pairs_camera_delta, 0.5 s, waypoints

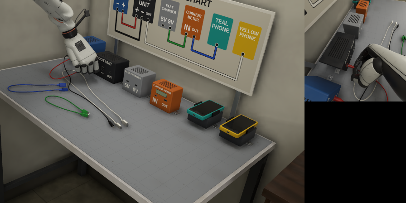R -289 -152 1668, -5 49 87, 63 69 -35, 0, tips 23 55 155, 26 77 157, 9 62 97, -14 58 87, -30 57 79. Base. Camera 674, 14 -89 -44

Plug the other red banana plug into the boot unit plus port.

position x=+3 y=-4 z=+5 rotation rx=+0.2 ry=-0.1 rz=-0.2 thumb thumb_x=+2 thumb_y=+11 thumb_z=-5 index index_x=+3 index_y=-12 index_z=-7 middle middle_x=+0 middle_y=+0 middle_z=-3 ring ring_x=-1 ring_y=+1 ring_z=-3 little little_x=+0 little_y=+1 little_z=-2 | base forward=+0 left=+0 turn_left=+0.0
